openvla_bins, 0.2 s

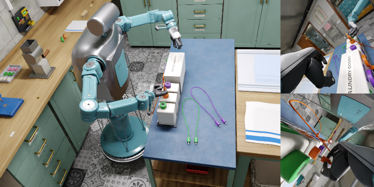R 153 -28 1567, 93 -14 34, -35 -57 74, 4, tips 18 33 107, 18 59 108, 6 46 62. L 239 -282 1712, 26 87 41, -29 -34 90, 14, tips 17 -26 106, 17 -68 107, 6 -44 74. Base. Camera 2158, -15 -70 -69

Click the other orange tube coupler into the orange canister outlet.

129 130 130 128 128 128 0 128 128 128 128 128 128 128 128 128 128 128 128 128 128 128 39 128 128 128 128 128 128 128 128 128 128 128 128
